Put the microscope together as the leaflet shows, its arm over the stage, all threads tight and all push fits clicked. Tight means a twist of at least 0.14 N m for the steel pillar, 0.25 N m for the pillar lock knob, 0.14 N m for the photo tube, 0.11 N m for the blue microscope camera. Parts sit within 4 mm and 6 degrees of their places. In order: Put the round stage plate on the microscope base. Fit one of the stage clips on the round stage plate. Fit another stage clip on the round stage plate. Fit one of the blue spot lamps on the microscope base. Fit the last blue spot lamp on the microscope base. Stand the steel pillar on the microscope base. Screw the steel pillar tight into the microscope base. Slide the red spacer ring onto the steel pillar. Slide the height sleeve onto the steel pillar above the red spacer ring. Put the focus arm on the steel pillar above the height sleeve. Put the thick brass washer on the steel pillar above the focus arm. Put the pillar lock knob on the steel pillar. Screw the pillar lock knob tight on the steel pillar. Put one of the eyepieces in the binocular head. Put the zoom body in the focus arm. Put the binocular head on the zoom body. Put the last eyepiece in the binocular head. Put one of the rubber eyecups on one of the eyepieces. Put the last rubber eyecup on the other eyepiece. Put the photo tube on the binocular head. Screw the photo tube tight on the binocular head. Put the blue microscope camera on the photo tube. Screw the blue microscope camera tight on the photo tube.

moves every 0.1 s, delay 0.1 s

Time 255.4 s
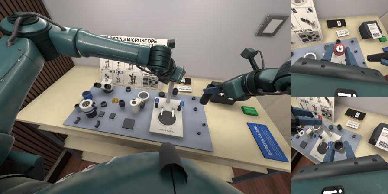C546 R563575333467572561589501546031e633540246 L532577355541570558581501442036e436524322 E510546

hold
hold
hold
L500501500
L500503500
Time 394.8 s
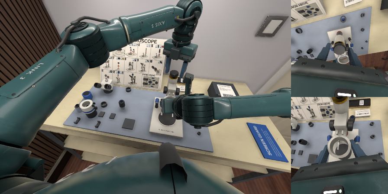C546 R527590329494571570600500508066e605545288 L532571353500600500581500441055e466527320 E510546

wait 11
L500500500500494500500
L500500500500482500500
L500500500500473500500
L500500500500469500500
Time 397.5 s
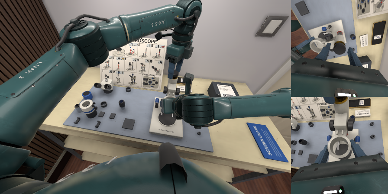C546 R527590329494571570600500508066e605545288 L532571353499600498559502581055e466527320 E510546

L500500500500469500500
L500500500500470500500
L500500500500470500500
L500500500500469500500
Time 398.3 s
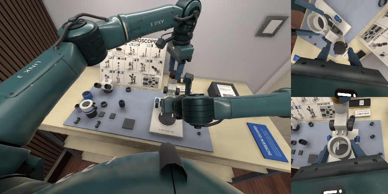C546 R527590329494571570600500508066e605545288 L532571353501600498470502595055e465526320 E510546

L500500500500469501500
L500500500500469500500
L500500501500470500500
L499500500500475500500
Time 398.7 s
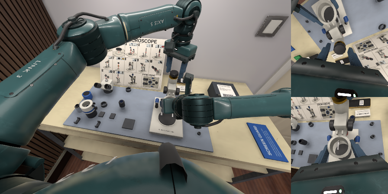C546 R527590329494571570600500508066e605545288 L532571353501600498431502572055e465526320 E510546

L500500500500487500500
L500500500
hold
hold
hold
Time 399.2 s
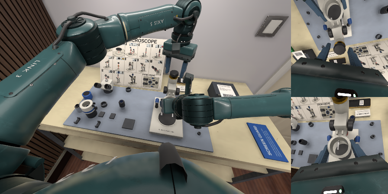C546 R527590329494571570600500508066e605545288 L532571353502600498420502559055e465525320 E510546

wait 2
L500500500500500500493
hold
L500500500500500500493
L500500500500500500493
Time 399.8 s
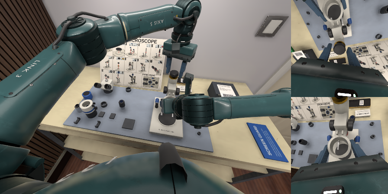C546 R527590329494571570600500508066e605545288 L532571353502600498420502559045e464525320 E510546

L500500500500500500493
L500500500500500500493
L500500500500500500493
hold
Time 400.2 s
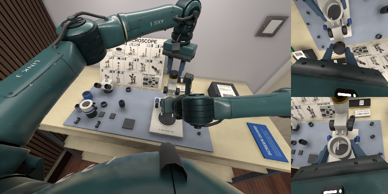C546 R527590329494571570600500508066e605545288 L532571353502600498420502559036e464525320 E510546

hold
L500500500500500500493
L500500500500500500504
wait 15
L500500500500507500500
L500500500500523500500
L500500500500535500500
L500500500500540500500
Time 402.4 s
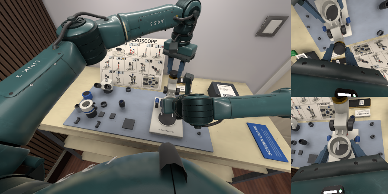C546 R527590329494571570600500508066e605545288 L532571353501600498430502571036e465525320 E510546

L500500500500540500500
L500500500500540499500
L500500500500540499500
L500500500500540499500
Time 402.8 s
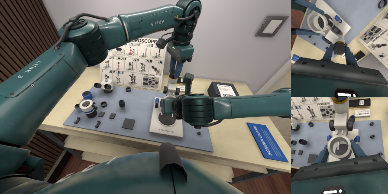C546 R527590329494571570600500508066e605545288 L532571353500600498481502598036e465526320 E510546

L500500500500540500500
L500500500500540500500
L500500500501540500500
L500500500501540499500
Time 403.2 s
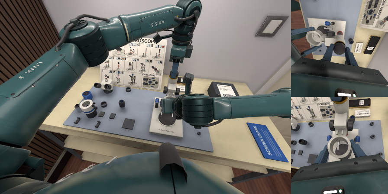C546 R527590329494571570600500508066e605545288 L532571353500600498540502592036e465527320 E510546

L500500500500540499500
L500500500500540499500
L500500500500540500500
L500500500500540500500
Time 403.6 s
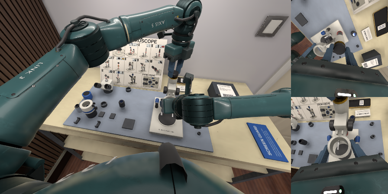C546 R527590329494571570600500508066e605545288 L532571353499600499585501553036e466527320 E510546

L500500500500540499500
L500500500500540499500
L500500500500540499500
L500500500500540499500
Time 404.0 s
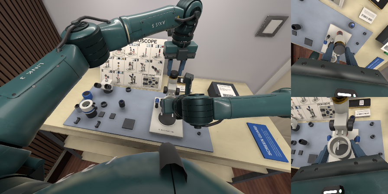C546 R527590329494571570600500508066e605545288 L531571353499600499600501496036e466527320 E510546

L500500500500540499500
L500500500500532499500
L500500500500517499500
hold
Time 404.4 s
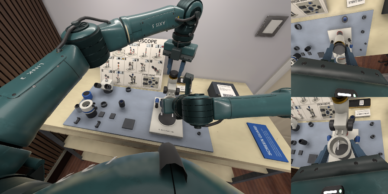C546 R527590329494571570600500508066e605545288 L532571353499600500583501444036e466527320 E510546

hold
L500500500500500500519
hold
hold
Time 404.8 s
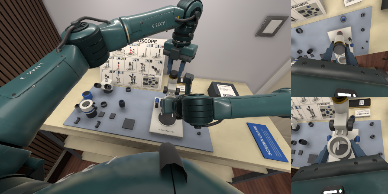C546 R527590329494571570600500508066e605545288 L532571353499600501580501440036e466527320 E510546

hold
hold
hold
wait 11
L500500500500494500500
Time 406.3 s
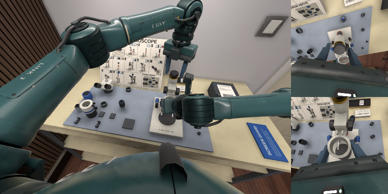C546 R527590329494571570600500508066e605545288 L532571353499600500580501441055e466528320 E510546

L500500500500482500500
L500500500500473500500
L500500500500469500500
L500500500500469500500
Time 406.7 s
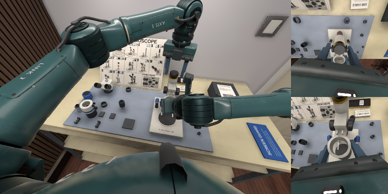C546 R527590329494571570600500508066e605545288 L532571353499600500594501466055e466527320 E510546

L500500500500469500500
L500500499500469500500
L500500499499469500500
L500500500499469500500
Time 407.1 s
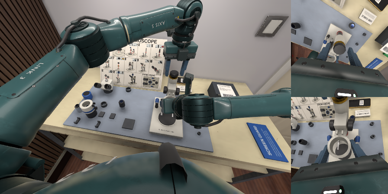C546 R527590329494571570600500508066e605545288 L532571353499600499599501512055e466527320 E510546

L500500500500470501500
L500500500500470501500
L500499500500469500500
L500500500500469500500
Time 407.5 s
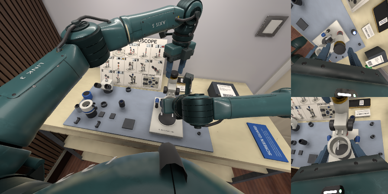C546 R527590329494571570600500508066e605545288 L532571353499600498583502555055e466527320 E510546

L499500500500469500500
L500500500500469500500
L500500500500469500500
L500500500500469500500
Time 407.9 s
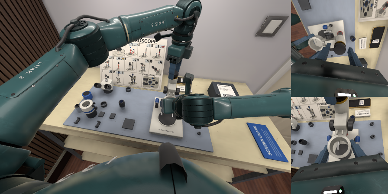C546 R527590329494571570600500508066e605545288 L532571353500600498549502587055e465527320 E510546

L500500500500470500500
L501500500500470500500
L501500500500469500500
L500500500500469500500
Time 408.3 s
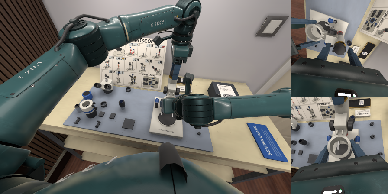C546 R527590329494571570600500508066e605545288 L532571353501600498506502600055e465527320 E510546

L500500500499469501500
L500500500499469501500
L500500500500469500500
L500500500500469500500
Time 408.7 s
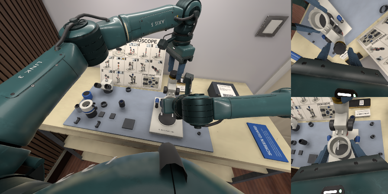C546 R527590329494571570600500508066e605545288 L532571353501600497460503592055e465526320 E510546

L500500500500469500500
L501500500500470500500
L500500500500475500500
L500500501500487500500
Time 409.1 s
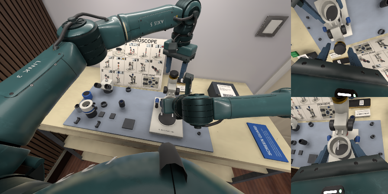C546 R527590329494571570600500508066e605545288 L532571353502600498424503565055e465526320 E510546

hold
L500500500
hold
L499500500
hold
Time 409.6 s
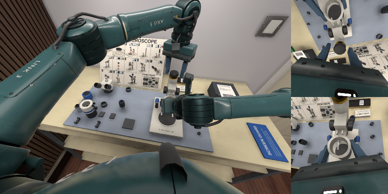C546 R527590329494571570600500508066e605545288 L532571353502600498420503560055e464526320 E510546

hold
hold
L500500500500500500493
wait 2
L500500500500500500493
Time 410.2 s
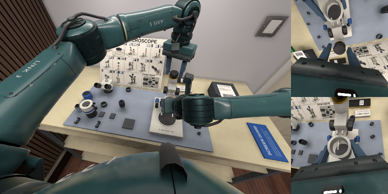C546 R527590329494571570600500508066e605545288 L532571353502600498420503560048e464526320 E510546

hold
L500500500500500500493
hold
L500500500500500500493
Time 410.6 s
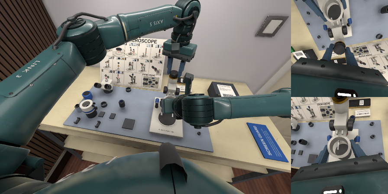C546 R527590329494571570600500508066e605545288 L532571353502600498420503560037e464526320 E510546

hold
L500500500500500500493
L500500500500500500504
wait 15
L500500500500507500500
L500500500500523500500
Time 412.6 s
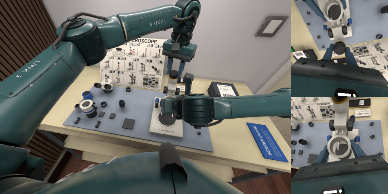C546 R527590329494571570600500508066e605545288 L532571353502600498420503560036e464526320 E510546

L500500500500536500500
L500500500500540500500
L500500500500540500500
L500500500500540500500
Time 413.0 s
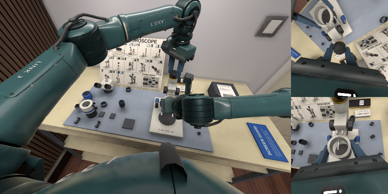C546 R527590329494571570600500508066e605545288 L532571353501600497454503589036e465526320 E510546

L500500500500540499500
L500500500500540499500
L500500500500540499500
L500500500501540500500
